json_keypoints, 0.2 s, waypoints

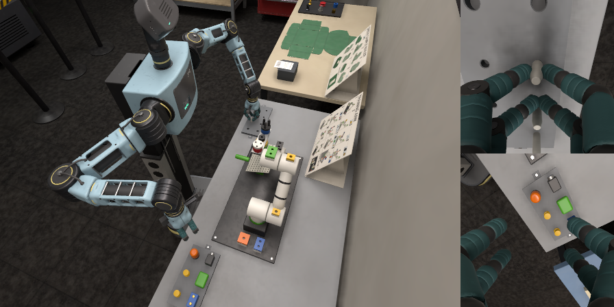R 220 -459 1075, 0 0 -100, 76 -64 0, 58, tips 18 -37 131, 19 37 131, -19 37 131, -19 -37 131. L 319 368 781, 0 0 -100, -99 16 0, 8, tips 19 11 131, 19 -13 131, -19 -4 131, -19 8 130. Base. Camera 486 -736 1896, -17 58 -80, 98 21 -6
{"right": {"points": [219.2, -459.8, 1195.0, 189.8, -434.3, 1075.0, 249.5, -484.5, 1075.0], "thumb": [18.5, -37.2, 130.7], "index": [18.6, 37.0, 130.6], "middle": [-18.6, 37.3, 130.5], "ring": [-18.6, -37.1, 130.6]}, "left": {"points": [318.9, 367.7, 900.5, 305.3, 369.9, 780.5, 332.5, 365.5, 780.5], "thumb": [18.8, 11.1, 130.8], "index": [18.6, -12.6, 131.1], "middle": [-18.6, -4.5, 130.6], "ring": [-18.6, 7.8, 130.4]}, "base": [0.0, 0.0, 0.000]}

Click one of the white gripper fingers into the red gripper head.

{"right": {"points": [219.6, -459.6, 1195.0, 189.7, -434.2, 1075.1, 249.4, -484.5, 1075.0], "thumb": [18.5, -37.7, 130.7], "index": [18.6, 37.1, 130.6], "middle": [-18.6, 38.2, 130.6], "ring": [-18.6, -37.7, 130.6]}, "left": {"points": [318.1, 367.5, 903.9, 308.9, 369.2, 783.8, 328.6, 366.0, 783.9], "thumb": [18.8, 6.4, 129.5], "index": [18.6, -4.6, 128.6], "middle": [-18.6, 1.0, 128.5], "ring": [-18.6, 2.2, 128.3]}}
